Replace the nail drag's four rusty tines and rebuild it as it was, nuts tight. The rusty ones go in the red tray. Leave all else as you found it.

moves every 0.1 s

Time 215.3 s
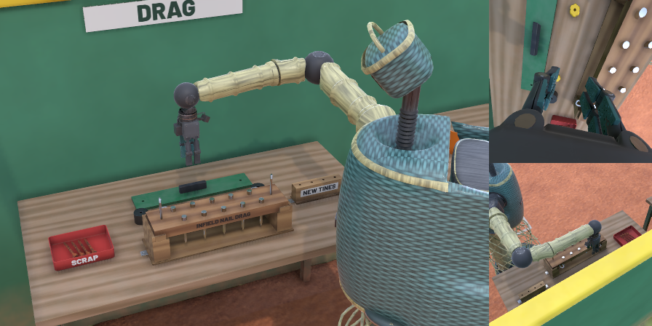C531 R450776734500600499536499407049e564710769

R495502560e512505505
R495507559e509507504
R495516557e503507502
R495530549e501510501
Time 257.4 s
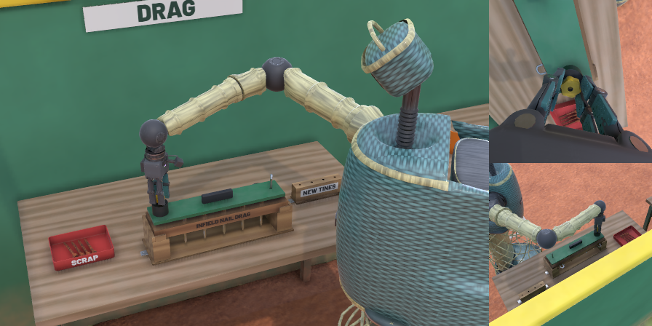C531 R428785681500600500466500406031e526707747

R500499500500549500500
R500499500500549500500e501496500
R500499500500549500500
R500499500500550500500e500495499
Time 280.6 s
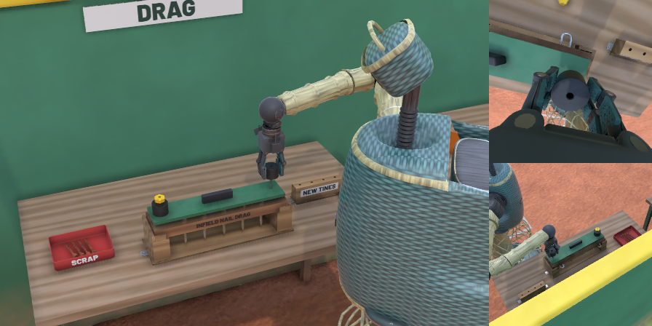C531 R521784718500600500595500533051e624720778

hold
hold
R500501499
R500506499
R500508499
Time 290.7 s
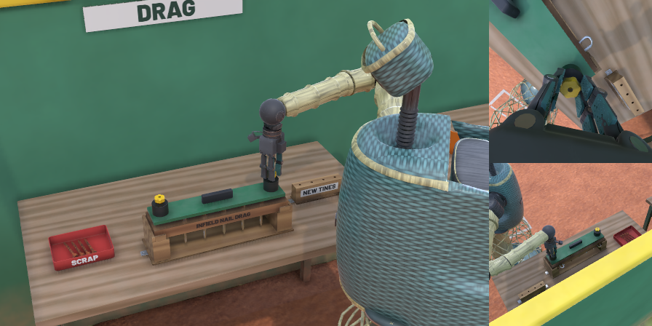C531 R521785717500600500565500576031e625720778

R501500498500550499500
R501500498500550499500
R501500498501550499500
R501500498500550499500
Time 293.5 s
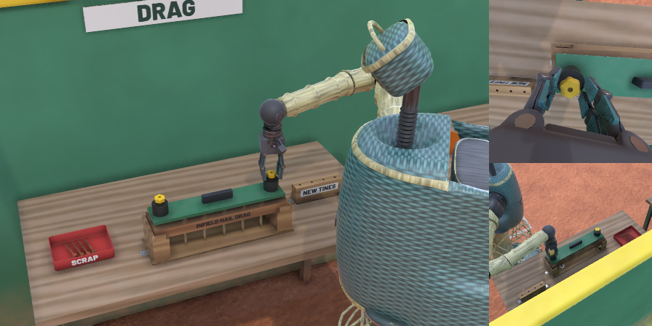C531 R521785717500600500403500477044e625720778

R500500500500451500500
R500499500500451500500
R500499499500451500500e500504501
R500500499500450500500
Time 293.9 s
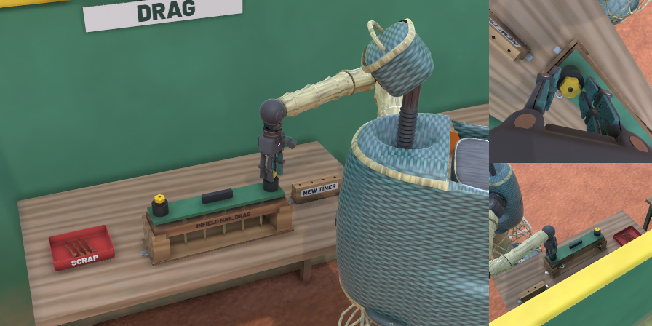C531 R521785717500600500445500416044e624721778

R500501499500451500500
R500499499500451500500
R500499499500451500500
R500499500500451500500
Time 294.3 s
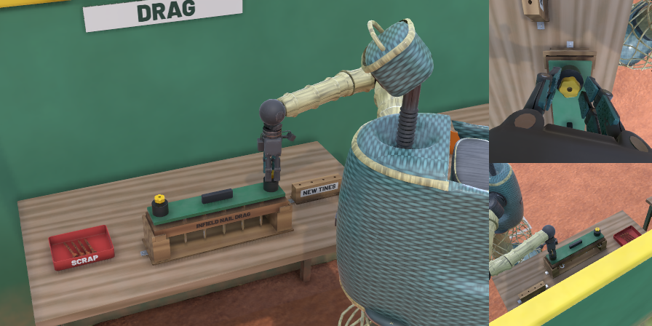C531 R521785717500600500518500402044e624721778

R500500500499451500500
R500500499499450500500
R500500499500450500500
R500499499500451501500
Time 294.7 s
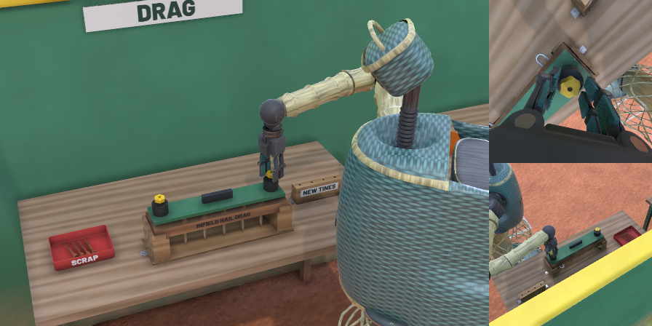C531 R521785717500600500581500441044e624720778

R500499499500451501500
R500500500500451500500
R500500500500451500500e499503500
R499499499500451500500
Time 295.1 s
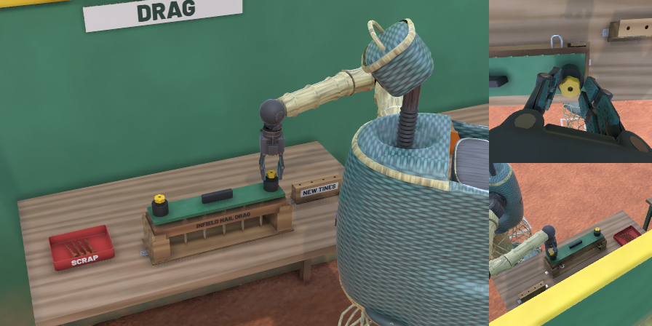C531 R521785717500600500599500512044e624720778

R500500499500451500500
R500500499500450500500
R500499499499451500500
R500499500499451500500
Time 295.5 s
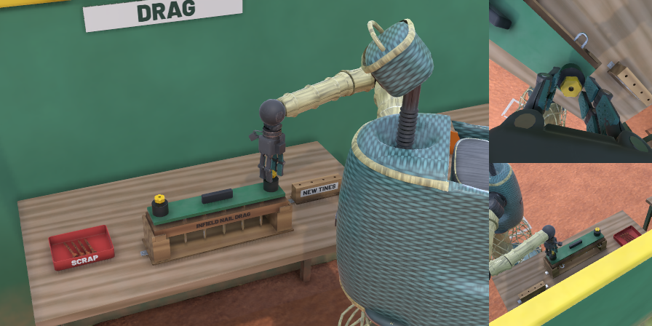C531 R521785717500600500564500577044e624720778

R500500500500451500500
R500500499500450500500
R500499499500453500460
R500499499500485500460
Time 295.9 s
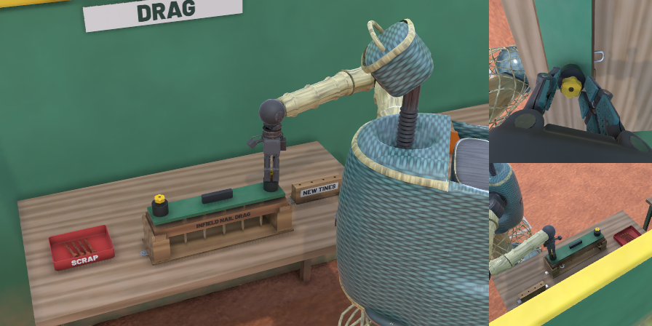C531 R521785717500600500494500600043e624720778

R500500499500525500460e501504501
R500500499500545500468
R500500499500550500500
R500500499500550500500
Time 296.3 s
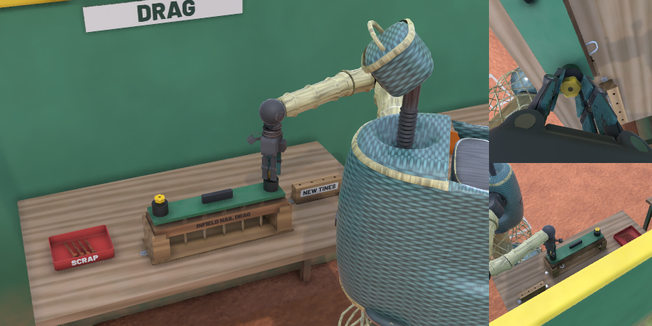C531 R521785717500600500547500589031e624721778

R500500499500550500500
R500500499501549500500
R500500499501549500500
R500500499501550500500
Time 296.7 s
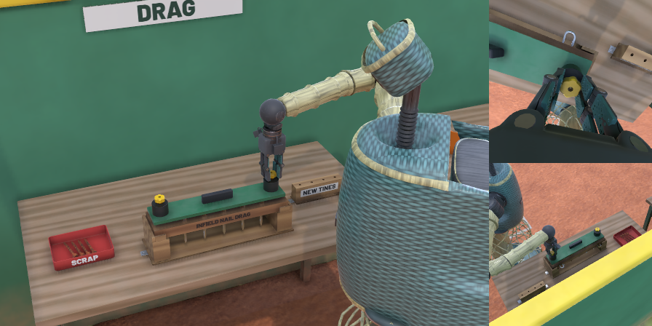C531 R521785717500600500595500532031e625720778

R500500499501549499500
R500500499500549499500
R500500499500549499500e499504501
R500500499501549499500
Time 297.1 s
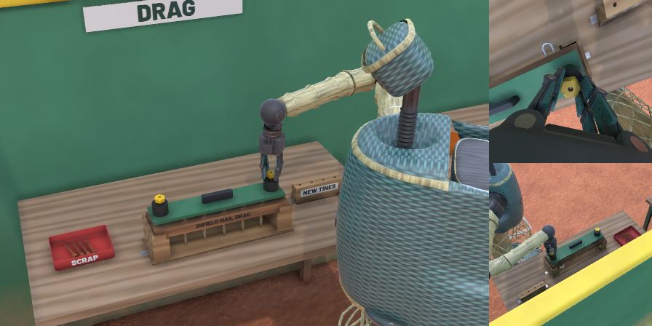C531 R521785717499600500591501459031e625721778

R500500499500550499500
R500500499500550499500
R500500499500549499500
R500500499500549499500
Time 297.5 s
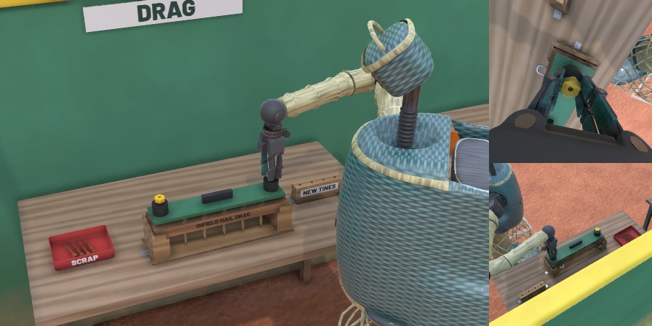C531 R521785717499600500537500407031e625721778

R500500499500550499500
R500500499500549499500
R500500499500549499500
R500500499500549499500
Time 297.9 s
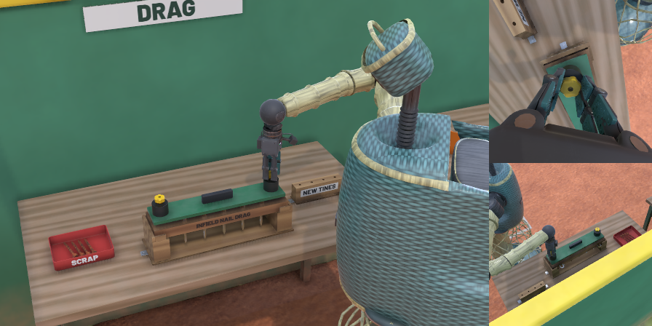C531 R521785717500600500463500407031e624720778

R500500499500549499500
R500500499500550499500
R500499499500550499500e499503501
R500499499500549499500
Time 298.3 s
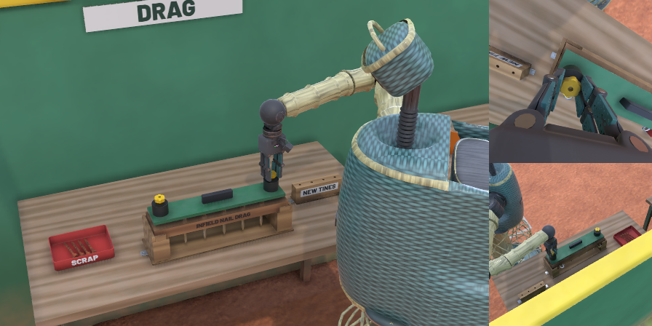C531 R521785717500600500409500458031e624721778

R500499499500549499500
R500499499500549499500
R500499499500550499500
R500499499500544499513
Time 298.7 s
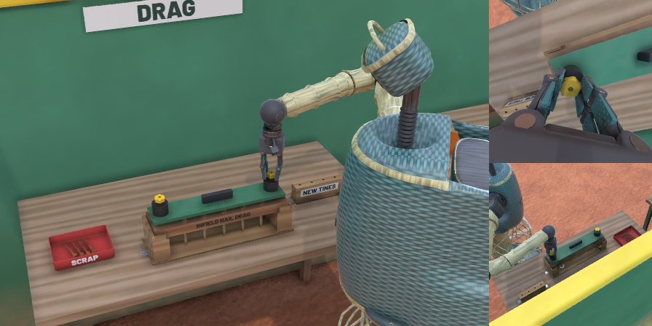C531 R521785717500600500405500532031e625721778

R500499499500524499500
R500499499500507500500
R500500499
hold
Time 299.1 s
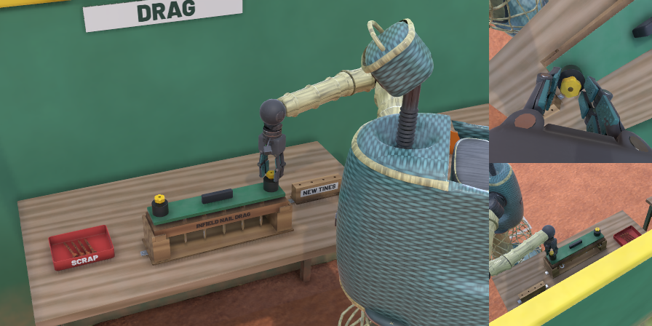C531 R521785717500600500414500551044e625720778

hold
R500500499500479499500
R500500499500458500500
R500499500500451500500
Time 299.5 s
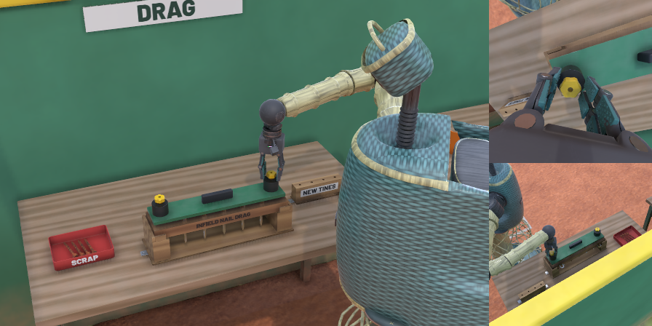C531 R521785717500600500401500513044e624720778

R500499500500451500500
R500500499500451500500
R500500499500450500500e501503501
R500499499499450500500
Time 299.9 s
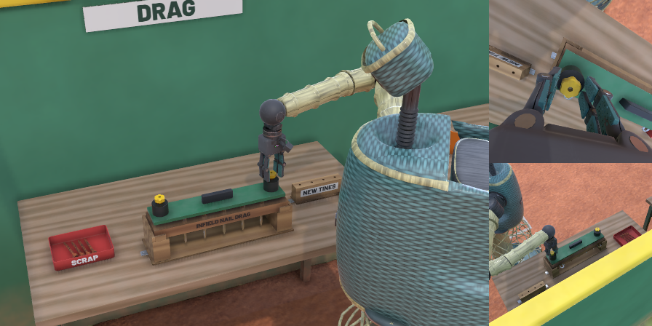C531 R521785717500600500419500441044e624720778

R500500499499451500500
R500500500500451500500
R500500499500450500500
R500499499500451500500
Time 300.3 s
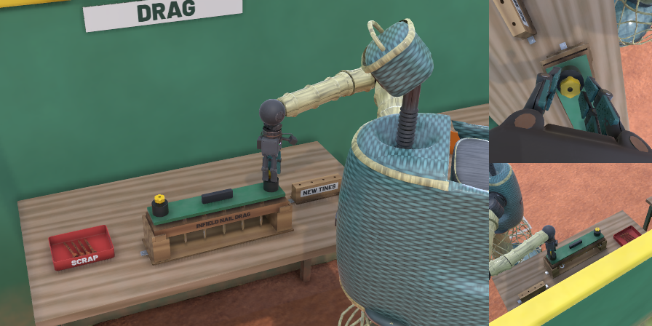C531 R521785717500600500482500402044e624720778

R500499500500451500500
R500500500500451500500
R500500499500451500500
R500499499499450500500e501504501
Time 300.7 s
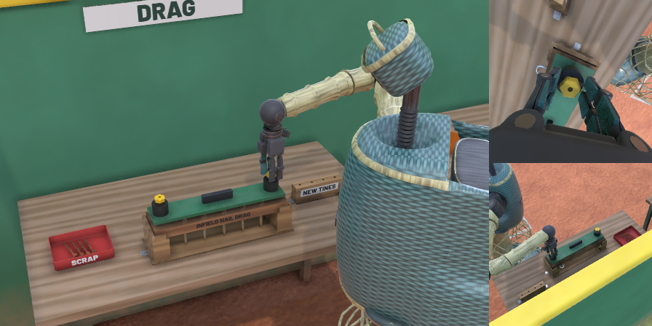C531 R521785717500600500555500416044e624720778

R500499499499450500500
R500500499500451501500
R499500499500451501500
R500500499500451500500
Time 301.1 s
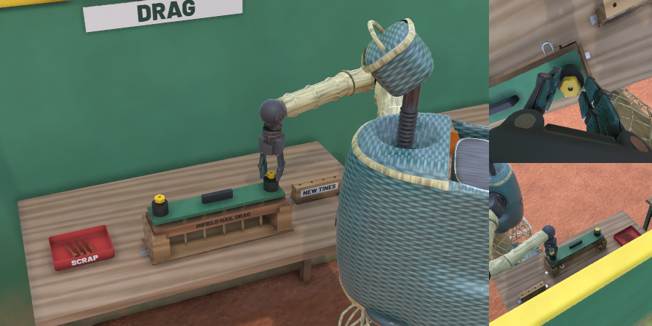C531 R521785717500600500597500477044e624721778

R500499500500451500500
R500499500500451500500
R500500499500451500500
R500500499499451500500
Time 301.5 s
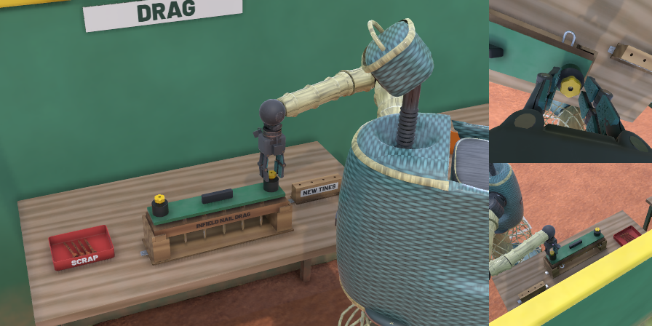C531 R521785717500600500587500550044e624720778

R500499499499450500500
R500499500500450500500
R500500500500451500500e500504501
R500500499500451500500
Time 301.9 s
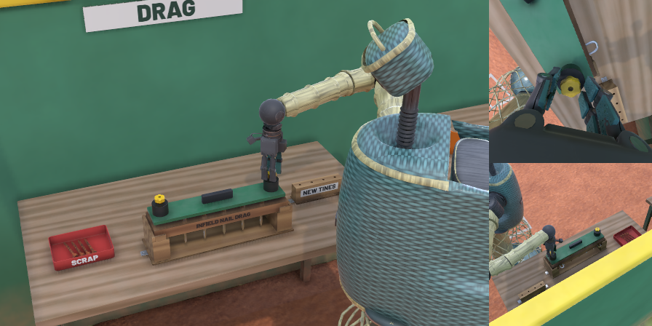C531 R521785717500600500529500596044e624721778

R500500499500451500500
R500499499500470501460
R500500499500509500460
R500500500500539500460
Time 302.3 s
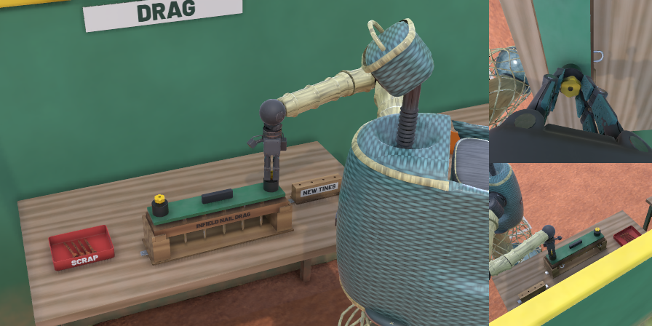C531 R521785717500600500512500599031e624721778

R500500499500549500490
R500500499500550500490
R500500499500549500490
R500500500500549500500
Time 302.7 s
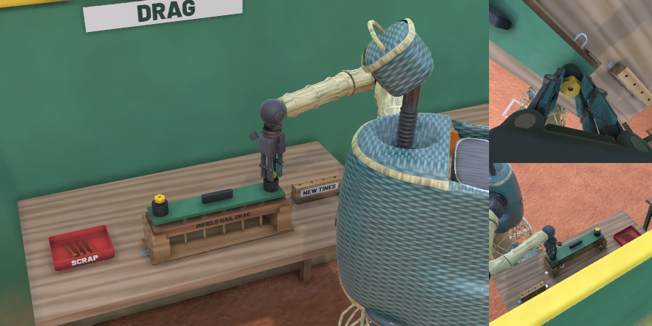C531 R521785717500600500577500564031e624720778

R500500500500550500500
R500499500501550500500
R500499500500549499500
R500499500500549499500e500503501
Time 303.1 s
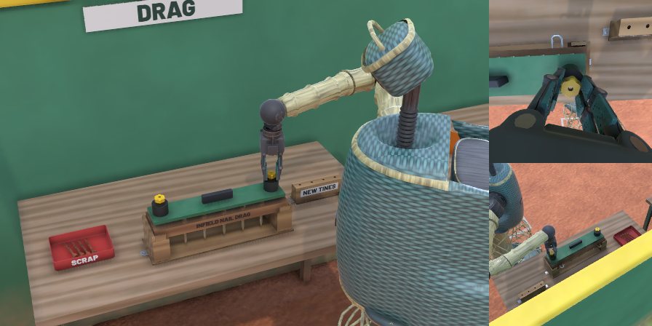C531 R521785717500600499600500493031e625720778

R500499500501549499500
R500499500501549499500
R500499500501550499500
R500499500501550499500
